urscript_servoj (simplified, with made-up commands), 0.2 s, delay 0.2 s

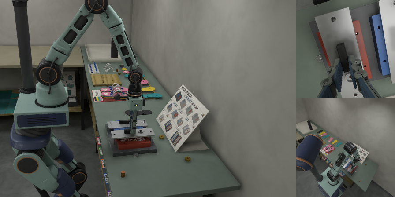R joints 5 28 -6 128 7 24 -16, 402 -68 842, 1 0 -100, 1 100 0, 15. Torso joints 351. Base. Camera 96 -1235 1559, 28 87 -41, 96 -27 8
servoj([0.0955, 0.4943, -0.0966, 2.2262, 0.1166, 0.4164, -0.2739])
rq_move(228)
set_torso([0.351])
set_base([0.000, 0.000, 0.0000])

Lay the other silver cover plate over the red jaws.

servoj([0.1045, 0.5067, -0.0867, 2.2262, 0.1211, 0.4015, -0.2825])
rq_move(255)
